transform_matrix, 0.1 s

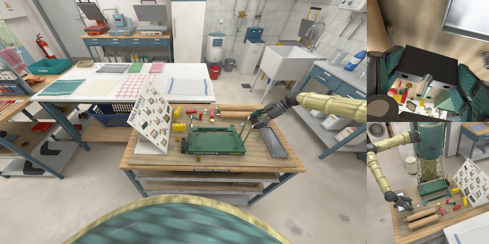R 813 -344 80, -3 57 -82, -100 -6 0, 83. Base. Camera 131 12 684, 69 12 -71, 17 -98 0
matrix: 0.050 -0.998 -0.034 0.813 -0.819 -0.060 0.571 -0.344 -0.572 -0.001 -0.820 0.080; gripper: 0.083
base: 0.000 0.000 0.000

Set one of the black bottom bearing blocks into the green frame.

matrix: 0.056 -0.998 -0.038 0.805 -0.818 -0.068 0.572 -0.312 -0.573 -0.001 -0.820 0.117; gripper: 0.064
